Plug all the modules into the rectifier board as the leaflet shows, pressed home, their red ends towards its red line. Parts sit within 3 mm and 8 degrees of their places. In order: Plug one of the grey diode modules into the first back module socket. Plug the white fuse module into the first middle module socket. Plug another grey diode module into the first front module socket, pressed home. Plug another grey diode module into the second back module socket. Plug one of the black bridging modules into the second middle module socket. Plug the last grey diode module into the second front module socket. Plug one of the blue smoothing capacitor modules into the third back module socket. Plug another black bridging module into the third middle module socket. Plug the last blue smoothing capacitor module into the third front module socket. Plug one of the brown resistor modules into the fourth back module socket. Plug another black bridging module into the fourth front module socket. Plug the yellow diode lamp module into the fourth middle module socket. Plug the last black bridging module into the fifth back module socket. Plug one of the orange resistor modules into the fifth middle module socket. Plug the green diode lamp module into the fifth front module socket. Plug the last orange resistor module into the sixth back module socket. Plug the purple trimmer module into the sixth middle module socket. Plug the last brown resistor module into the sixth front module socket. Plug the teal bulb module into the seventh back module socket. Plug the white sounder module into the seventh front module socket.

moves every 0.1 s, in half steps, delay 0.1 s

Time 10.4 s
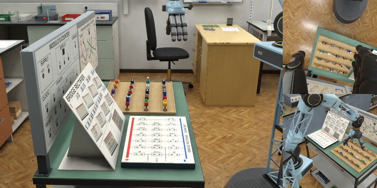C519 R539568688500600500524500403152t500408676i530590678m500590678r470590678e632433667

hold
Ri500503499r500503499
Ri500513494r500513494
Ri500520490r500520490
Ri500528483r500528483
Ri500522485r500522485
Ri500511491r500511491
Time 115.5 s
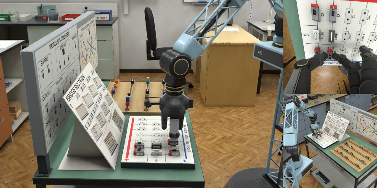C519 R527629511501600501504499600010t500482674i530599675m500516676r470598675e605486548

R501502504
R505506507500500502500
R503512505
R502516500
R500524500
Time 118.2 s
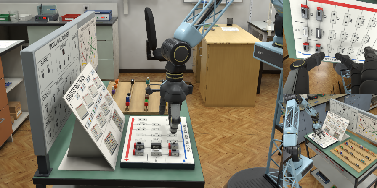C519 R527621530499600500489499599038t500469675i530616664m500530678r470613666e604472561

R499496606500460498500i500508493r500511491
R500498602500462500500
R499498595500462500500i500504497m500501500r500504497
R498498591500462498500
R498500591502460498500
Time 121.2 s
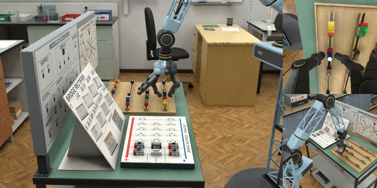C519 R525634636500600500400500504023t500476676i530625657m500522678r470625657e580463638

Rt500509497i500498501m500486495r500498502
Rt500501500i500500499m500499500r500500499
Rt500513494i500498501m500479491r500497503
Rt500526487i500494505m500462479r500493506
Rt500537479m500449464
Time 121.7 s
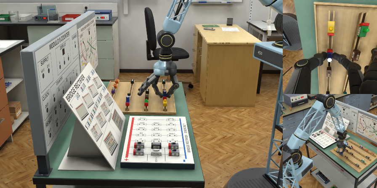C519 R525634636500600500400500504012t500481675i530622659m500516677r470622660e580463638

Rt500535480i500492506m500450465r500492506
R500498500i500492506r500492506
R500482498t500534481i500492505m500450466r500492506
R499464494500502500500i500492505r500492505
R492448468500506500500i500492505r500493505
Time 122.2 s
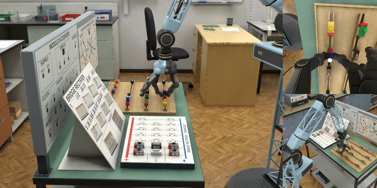C519 R525630635500600500400500505010t500482674i530609668m500516677r470609669e582461637

R483444438500512500500i500492505r500495503
R478458411500524500500i500492504r500496502e517484440
R473474400502534500500i500492504r500499500e505498430
R473490402500538498500i500493504r500498501e497510424
R474496406500538500500i500495503r500496502e497514426
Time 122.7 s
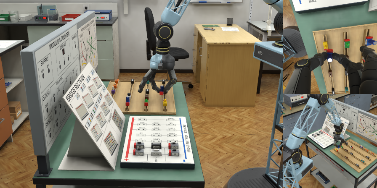C519 R520621614500600500404500528010t500482674i530598674m500516677r470604672e585458622

R478498411500538500500
R479498415500538500500
R478500419500538502500r500497501
R478502419500538502500
R480500421500538502500r500497501
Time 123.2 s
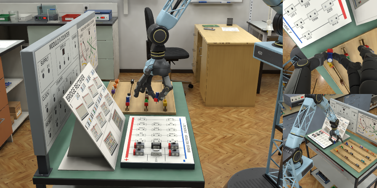C519 R514621591500600500419500559010t500482674i530595676m500516677r470598675e585462604

R479500423500538500500r500497501
R479500423500538500500
R479500423500538502500
R479500423500538502500
R480500421498540502500
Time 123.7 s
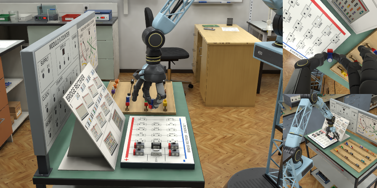C519 R509621571500600500445500584010t500482674i530595676m500516677r470595676e586468588

R478500421498540502500
R480500419500538500500
R479500415500538500500
R478502411500538502500
R474506406500538502500
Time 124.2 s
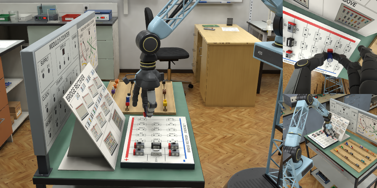C519 R503621549500600500478500598010t500482674i530595676m500516677r470595676e588478573

R473508402500538502500
R473518400500532502500
R476526408500524502500
R484534440498514502500
R493536472
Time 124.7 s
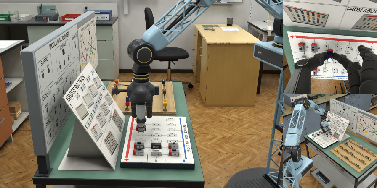C519 R497626526500600500504500600010t500482674i530595676m500516677r470595676e588493559

R497522495
hold
hold
R502500502500500500500
hold
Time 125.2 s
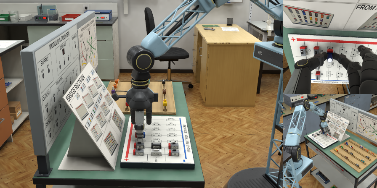C519 R497629525499600499504501600010t500482674i530595676m500516677r470595676e587495559

R500502500
R498504498
R500510500
R500518500500500498500
R500524502
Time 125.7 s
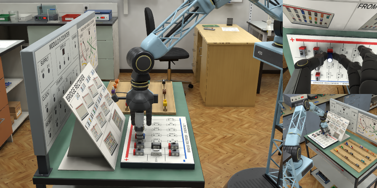C519 R497631525500600499504501600010t500482674i530595676m500516677r470595676e586497558

R500530502
R502538500m500449465
R502540502
R502540502
R502530502
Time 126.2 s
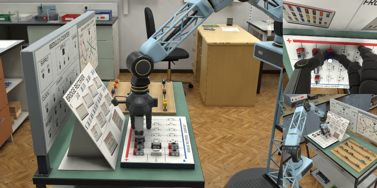C519 R496634524500600499504501600010t500483674i530595676m500516676r470595676e585499558

R502516502
R502502502
R502500502
R502500502
hold
hold
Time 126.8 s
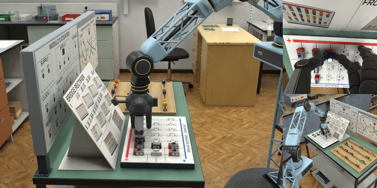C519 R496634525500600499504501600010t500482674i530595676m500516677r470595676e585499558

R502500502t500518492m500471486
R502498502t500499500m500499500
Rm500500501
R502494502m500501500
R502480502t500501499
R500462502t500500499m500500499
R499434504t500496500i500502499m500505500r500502499
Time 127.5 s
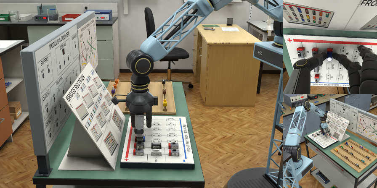C519 R497631525500600499504501600014t500480675i530595676m500517678r470595676e586496559

R500414510t500490500i500515492m500510500r500515492
R501404527500498500500t500486501i500517491m500513501r500517491
R502410547500494500500t500488501i500516490m500512500r500516490
R503442576500484500500t500493501i500515489m500508500r500515489
R506476599500474498500i500513490m500504500r500513490
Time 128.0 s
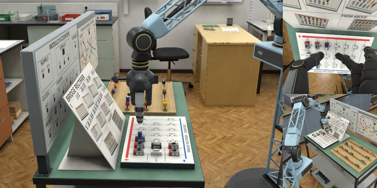C519 R497610532499600499501501600041t500467675i530613667m500531678r470612666e591480566

R506496611502468498500
R504498611502464498500i500504496r500505496
R505500605500462498500t500499500i500501499
R506500601500462498500i500501499
R505500598500464500500
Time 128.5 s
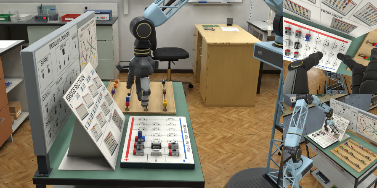C519 R498608560500600500470500595045t500465676i530624658m500533678r470624657e588470583

R507498595500464500500
R506498592500462500500
R504500590500462498500
R506500589500464498500
R506500589500464500500
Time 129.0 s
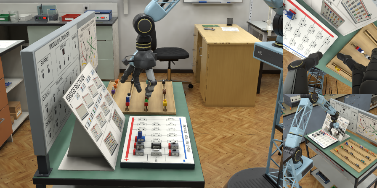C519 R500608584500600500439501579045t500464676i530625657m500533678r470624657e586464599

R506498589500462500500
R506498591502462500500
R504500590502464500500
R506500592500464500500
R505500594500464498500
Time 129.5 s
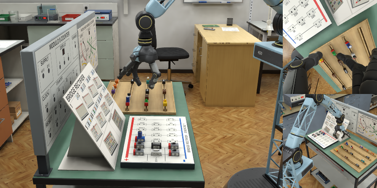C519 R501608608500600500416499554045t500464676i530625657m500533678r470624657e585460615

R505500596500464498500
R506500599500462500500
R507498605500462500500
R507498609500464500500
R505502609500468500500
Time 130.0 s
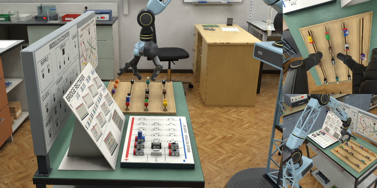C519 R503608634500600500403500523045t500464676i530625657m500533678r470624657e585458633

R506518603500474500500
R508538591500480500500
R505564562500488498500
R502582533
R500574512
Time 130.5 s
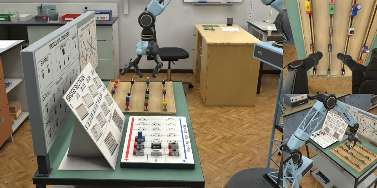C519 R504618656501600500400501504045t500464676i530625657m500533678r470624657e579465647

R500550502
R500522500
R500508498
hold
hold
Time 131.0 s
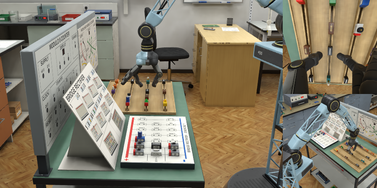C519 R504627657501600500400501504045t500464676i530625657m500533678r470624657e575469647

R500514500500500502500t500502500m500499500
R498530500t500505500m500495500
R500534500t500508500m500492500
R498526500t500511500m500490500
R500514498t500512500m500489500
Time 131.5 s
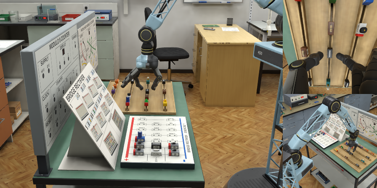C519 R504633657500600500400500504035t500470676i530625657m500528678r470624657e573472647

R500506500t500512500m500488500
R500500500t500504499i500499501m500494498
Rt500516494i500495504m500476490r500495504
Rt500528486i500493506m500459476r500493506
Rt500536480i500492506m500450466r500492506
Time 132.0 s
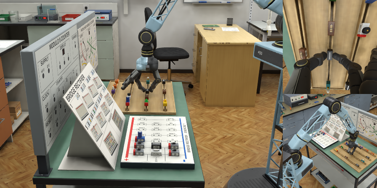C519 R504634657500600500400500504012t500480675i530622659m500516677r470622659e572473647

Ri500492506r500492506
Rt500535480i500492506r500492506
R500496500i500492505r500492505
R500482500i500492505r500492505
R501466494i500492505r500492505
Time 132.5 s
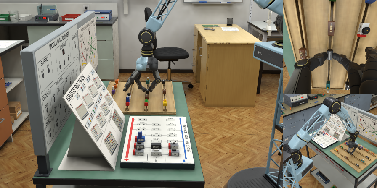C519 R504633657500600500400500504010t500482675i530609668m500516676r470609668e573472647

R503450470500496500500i500492505r500492505
R504446442500492500500i500492505m500450466r500492505
R504456413500482500500i500493503r500492504
R506472397500474498500
R507488392500466498500
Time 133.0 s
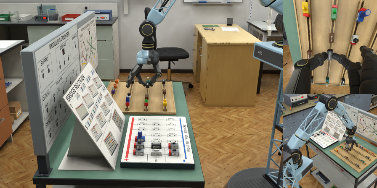C519 R504622643499600500400499495010t500482674i530598675m500516676r470598675e579464639

R506494389500464498500i500498501r500498501
R507498394500462500500
R506500397500462500500
R505500405500462500500
R505500405500462498500
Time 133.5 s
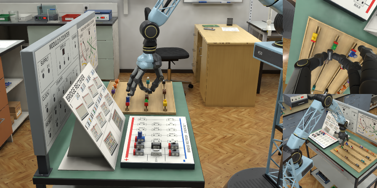C519 R506621616500600501407500462010t500482674i530595676m500516676r470595676e579464627

R507500408500462500500
R506500410498462500500e496508477
R506500412498464500500e494510477
R504500413500464500500e493512472
R506502410500462500500
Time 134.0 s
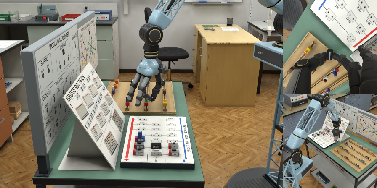C519 R508621592500600501426501433010t500482674i530595676m500516676r470595676e578466619

R506500410500462500500
R506500412500462500500
R504500409500462500500
R505500405498462500500
R507500404500462500500
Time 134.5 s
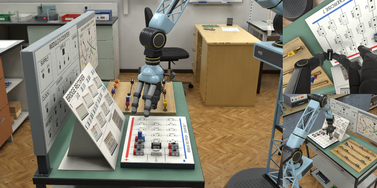C519 R509621568500600501453501412010t500482674i530595676m500516676r470595676e576470610

R506500399500462500500
R507502396500464500500
R507506392500464502500
R507510392500466502500
R507518396500474500500
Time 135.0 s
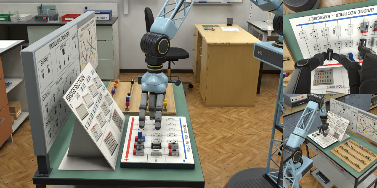C519 R511622541499600502485502401010t500482674i530595676m500516676r470595676e575478597

R506526410500482500500
R504534442498490500500
R503534474498496502500
R499524496
hold
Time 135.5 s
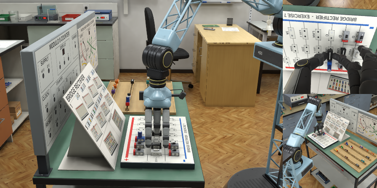C519 R512629524499600502497502400010t500482674i530595676m500516676r470595676e572487589

hold
hold
hold
R500504500498500498500
R500510500
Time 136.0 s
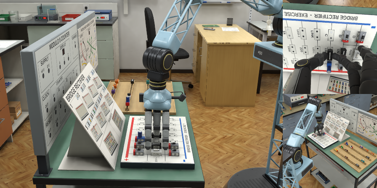C519 R512630524499600501497501400010t500482674i530595676m500516676r470595676e572487589

R498518502
R500524500
R500530500
R500534500
R500538500
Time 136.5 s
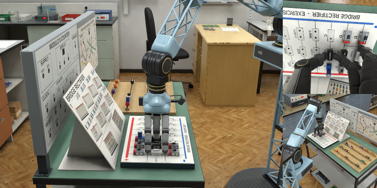C519 R512634524500600500497500400010t500483674i530595676m500516676r470595676e570490588

R500532500
R500530500
R500514500
R500500500
R500498500
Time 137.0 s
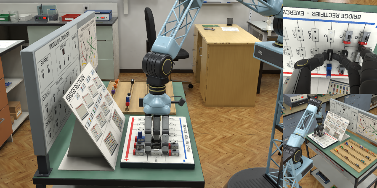C519 R512634524500600500497500400010t500482674i530595676m500516676r470595676e571490589

hold
hold
R500498500502500500500t500518492m500472486
R500496500t500501500m500499500
Rt500499500m500500501
R500494498m500500499
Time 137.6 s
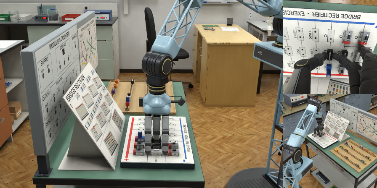C519 R512634524500600501497501400014t500480675i530595676m500518677r470595676e571490588

R500480498t500500499m500499499
R497464504500498500500t500500499m500500499
R488450530500492500500t500496500i500502499m500505500r500502499
R479448561500486500500t500490501i500515492m500510501r500515492
R473460581500476498500t500486501i500517491m500513501r500520488
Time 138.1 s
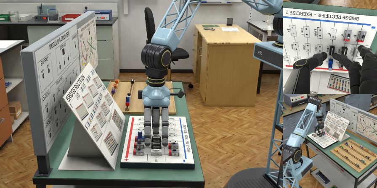C519 R509624530499600501502501400022t500477674i530599674m500522677r470599675e572483594

R472476584500466498500t500488501i500516490m500511501r500520487
R471490582500462498500t500492501i500516489r500515489
R474494577498462500500i500513490r500511492
R474496575500464500500m500502500r500507495
R477498571500462500500i500503497
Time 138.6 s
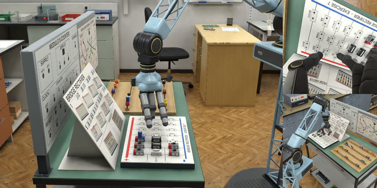C519 R502620551499600501534501406044t500465676i530622660m500533678r470624658e569480611

R478502567500462498500t500499500i500503497r500501499
R478500565500462498500
R478500565500464500500i500504496r500502498
R478500563500464500500e489508561
R478500563500462500500r500503497
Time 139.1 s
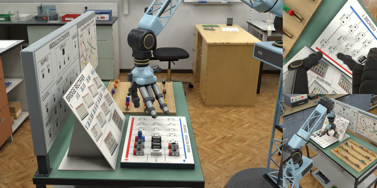C519 R497620568500600501564501423046t500465676i530622660m500533678r470622659e566481627

R476500565500462500500i500503497
R478500563500462500500
R478500565500464500500
R478500567500464500500i500503497
R477500569500462500500
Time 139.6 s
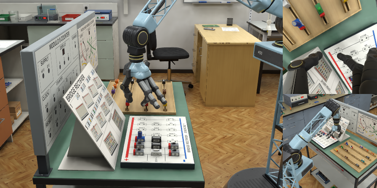C519 R490621585500600501587501450046t500465676i530620661m500533678r470622659e564483641

R475500569500462500500
R475502573500464498500i500503497
R474502577500462498500
R473506581500462500500i500503497
R471510584500468500500i500503497
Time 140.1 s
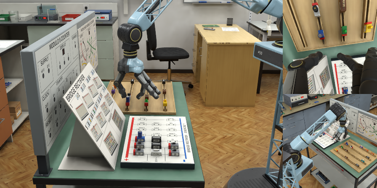C519 R484621605500600501599500483046t500465676i530618663m500533678r470622659e564488656

R471516582500474500500i500506494
R479528557500484500500
R491532527
R499522504
hold
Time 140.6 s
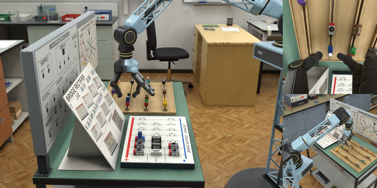C519 R479627617500600501600500496046t500465676i530619662m500533678r470622659e562494664

hold
hold
R502514500t500501500m500499500r500502498
R504530501498500500500t500505500m500495500
R504534501t500508500m500492500
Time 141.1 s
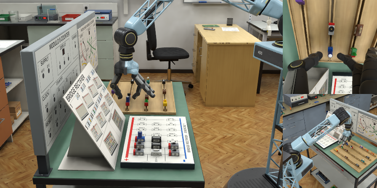C519 R480630617500600500600500496043t500466676i530619662m500532678r470622660e562495664

R502528500t500511500m500490500
Rt500512500m500489500
R500506498t500512500m500489500
Rt500504499m500494498
Rt500515494i500503497m500477490r500500499
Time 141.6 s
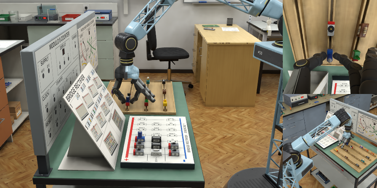C519 R480634617500600500600500496015t500480676i530619662m500518678r470621660e561498664

Rt500527486i500499500m500459476r500497502
Rt500536480i500496503m500450467r500494505
Ri500496503r500495504
Ri500497502r500496503
R500496500i500498501r500496503
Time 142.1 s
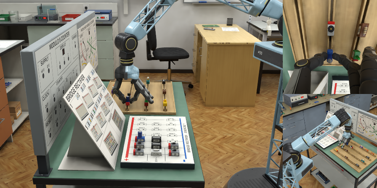C519 R480634617500600500600500496010t500482674i530609669m500516676r470613667e561498664

R500480500i500499500r500496503
R503464494
R515448472500506500500e516464491
R528446444500514500500e517456475
R538456424502524500500e514454456
